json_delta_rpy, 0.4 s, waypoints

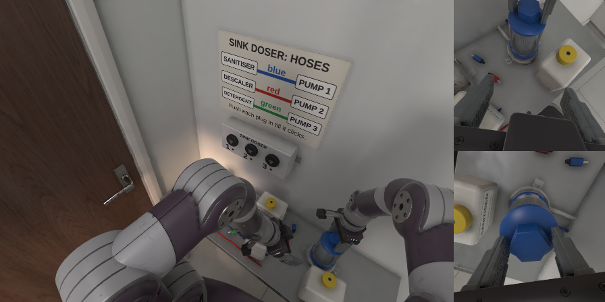R 480 -126 193, 1 0 -100, 91 42 1, 58. L 364 4 236, 37 -53 -76, -82 -58 0, 92. Base. Camera 14 40 938, 62 35 -70, 49 -87 0

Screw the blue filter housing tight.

{"right": {"position": {"x": 0.3, "y": 0.6, "z": 0.1}, "rotation": {"roll": -0.5, "pitch": 0.4, "yaw": 49.0}}, "left": {"position": {"x": -0.2, "y": 0.0, "z": 0.1}}, "base": {"forward": 0.1, "left": 0.1, "turn_left": 0.0}}
